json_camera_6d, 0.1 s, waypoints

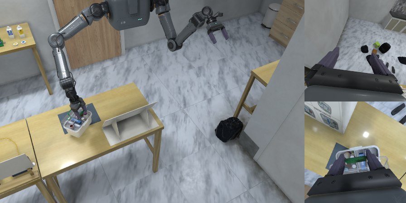R -515 88 1866, 18 73 66, -41 67 -62, 64. L 455 -411 1689, 40 91 -13, -87 34 -35, 94. Base. Camera 2465, 3 -67 -74
{"right": {"position": [-0.515, 0.088, 1.866], "rotation": [0.894, 0.158, -0.419, -0.409, 0.669, -0.620], "gripper": 0.064}, "left": {"position": [0.455, -0.411, 1.689], "rotation": [0.271, -0.253, -0.929, -0.873, 0.341, -0.347], "gripper": 0.094}, "base": [0.000, 0.000, 0.000]}

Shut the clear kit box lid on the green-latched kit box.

{"right": {"position": [-0.495, 0.118, 1.886], "rotation": [0.908, 0.228, -0.352, -0.409, 0.668, -0.621], "gripper": 0.062}, "left": {"position": [0.455, -0.412, 1.690], "rotation": [0.271, -0.253, -0.929, -0.874, 0.340, -0.347], "gripper": 0.094}, "base": [0.000, 0.000, 0.000]}
